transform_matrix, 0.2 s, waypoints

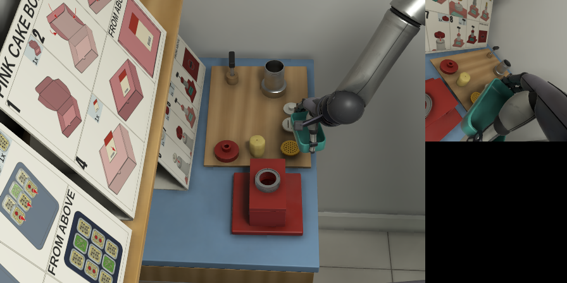R 398 -150 186, 18 1 -98, 11 -99 1, 81, tips 12 -15 100, 18 95 101, 3 93 103, -10 94 100. Base. Camera 615 860 1352, -1 -65 -76, -100 7 -4
matrix: 0.977 0.114 0.178 0.398 0.114 -0.993 0.010 -0.150 0.178 0.010 -0.984 0.186; gripper: 0.081; thumb: 0.012 -0.015 0.100; index: 0.018 0.095 0.101; middle: 0.003 0.093 0.103; ring: -0.010 0.094 0.100
base: 0.000 0.000 0.000

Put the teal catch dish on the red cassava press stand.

matrix: 0.985 0.010 0.174 0.399 0.010 -1.000 -0.001 -0.103 0.174 0.002 -0.985 0.139; thumb: 0.011 0.000 0.104; index: 0.018 0.082 0.105; middle: 0.003 0.086 0.105; ring: -0.010 0.091 0.101
